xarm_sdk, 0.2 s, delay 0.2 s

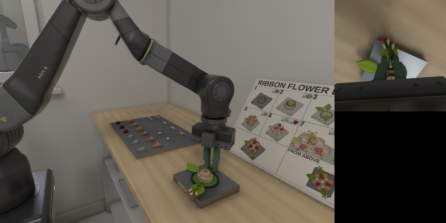R 594 -215 41, 0 0 -100, 49 -87 0, 13. Base. Camera 247 -601 346, 45 85 -27, 88 -47 -1
arm.set_servo_cartesian([594.1, -214.9, 41.0, -179.9, -0.1, 29.3])
arm.set_gripper_position(99)
base.move(0.0, 0.0, 0.0)

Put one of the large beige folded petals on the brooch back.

arm.set_servo_cartesian([593.8, -213.4, 65.5, -180.0, -0.1, 29.3])
base.move(-0.1, -0.1, 0.0)
